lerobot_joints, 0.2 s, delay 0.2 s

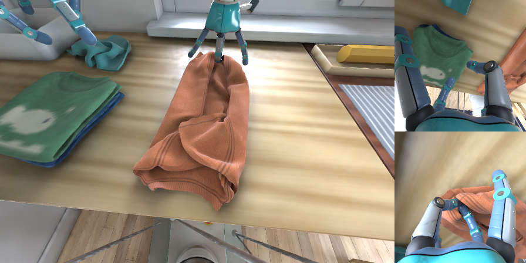R joints 73 14 -69 52 72 -81 -117, 547 -60 22, 1 0 -100, -98 22 -1, 0, tips 0 -8 121, 76 0 122, 0 5 119, -82 0 119. L joints 84 62 -83 116 -89 78 35, 409 221 144, -1 0 -100, 82 -57 -1, 36, tips 0 25 123, 96 0 109, 0 -24 123, -93 0 111. Torso joints 401. Base. Head 0 56. Camera 148 0 240, 56 0 -83, 0 -100 0
{"right_j1.pos": 72.9, "right_j2.pos": 14.4, "right_j3.pos": -68.9, "right_j4.pos": 52.3, "right_j5.pos": 71.9, "right_j6.pos": -80.9, "right_j7.pos": -116.9, "right_grip.pos": 0, "right_thumb_x.pos": 0.0, "right_thumb_y.pos": -8.0, "right_thumb_z.pos": 120.5, "right_index_x.pos": 75.5, "right_index_y.pos": 0.0, "right_index_z.pos": 122.0, "right_middle_x.pos": 0.0, "right_middle_y.pos": 4.7, "right_middle_z.pos": 119.0, "right_ring_x.pos": -82.4, "right_ring_y.pos": 0.0, "right_ring_z.pos": 119.2, "left_j1.pos": 83.6, "left_j2.pos": 62.1, "left_j3.pos": -83.0, "left_j4.pos": 115.9, "left_j5.pos": -88.8, "left_j6.pos": 77.6, "left_j7.pos": 35.4, "left_grip.pos": 28, "left_thumb_x.pos": 0.0, "left_thumb_y.pos": 24.8, "left_thumb_z.pos": 123.0, "left_index_x.pos": 96.1, "left_index_y.pos": 0.0, "left_index_z.pos": 108.6, "left_middle_x.pos": 0.0, "left_middle_y.pos": -24.4, "left_middle_z.pos": 123.2, "left_ring_x.pos": -93.3, "left_ring_y.pos": 0.0, "left_ring_z.pos": 111.2, "t1.pos": 400.8, "forward.pos": 0.0, "left.pos": 0.0, "turn_left.pos": 0.0, "pan.pos": 0.1, "tilt.pos": 56.0}

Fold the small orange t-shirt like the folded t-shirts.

{"right_j1.pos": 73.7, "right_j2.pos": 12.6, "right_j3.pos": -68.5, "right_j4.pos": 47.0, "right_j5.pos": 72.3, "right_j6.pos": -80.1, "right_j7.pos": -120.3, "right_grip.pos": 13, "right_thumb_x.pos": 0.0, "right_thumb_y.pos": -17.2, "right_thumb_z.pos": 123.6, "right_index_x.pos": 93.4, "right_index_y.pos": 0.0, "right_index_z.pos": 110.8, "right_middle_x.pos": 0.0, "right_middle_y.pos": 16.9, "right_middle_z.pos": 123.2, "right_ring_x.pos": -93.1, "right_ring_y.pos": 0.0, "right_ring_z.pos": 110.8, "left_j1.pos": 83.6, "left_j2.pos": 62.1, "left_j3.pos": -83.0, "left_j4.pos": 115.9, "left_j5.pos": -88.8, "left_j6.pos": 77.6, "left_j7.pos": 35.4, "left_grip.pos": 28, "left_thumb_x.pos": 0.0, "left_thumb_y.pos": 24.9, "left_thumb_z.pos": 123.0, "left_index_x.pos": 96.3, "left_index_y.pos": 0.0, "left_index_z.pos": 108.4, "left_middle_x.pos": 0.0, "left_middle_y.pos": -24.5, "left_middle_z.pos": 123.2, "left_ring_x.pos": -96.4, "left_ring_y.pos": 0.0, "left_ring_z.pos": 108.1, "t1.pos": 400.8, "forward.pos": 0.0, "left.pos": 0.0, "turn_left.pos": 0.0, "pan.pos": 0.1, "tilt.pos": 55.9}
